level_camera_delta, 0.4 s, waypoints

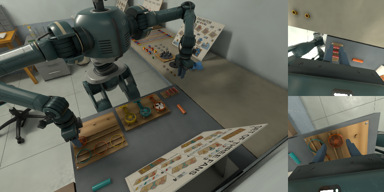R -306 557 312, 1 100 0, -43 1 90, 63. L 223 501 704, -1 100 0, 46 0 -89, 19. Base. Camera 592, -1 69 72, 100 2 0

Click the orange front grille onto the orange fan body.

R500524501500501500500 L500500500
